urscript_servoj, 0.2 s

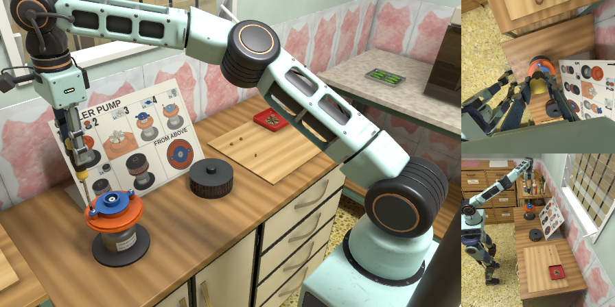R joints -6 60 76 48 121 -99 -36, 573 319 1188, 1 0 -100, 100 -2 1, 32. Torso joints 445. Base. Camera -81 547 1637, 56 -59 -59, -71 -70 3
servoj([-0.0986, 1.0517, 1.3204, 0.8457, 2.1122, -1.7356, -0.6250])
rq_move(196)
set_torso([0.445])
set_base([0.000, 0.000, 0.0000])

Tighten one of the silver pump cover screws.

servoj([-0.0892, 1.0681, 1.3646, 0.8559, 2.0710, -1.7512, -1.0754])
rq_move(212)
set_base([0.000, 0.000, 0.0001])
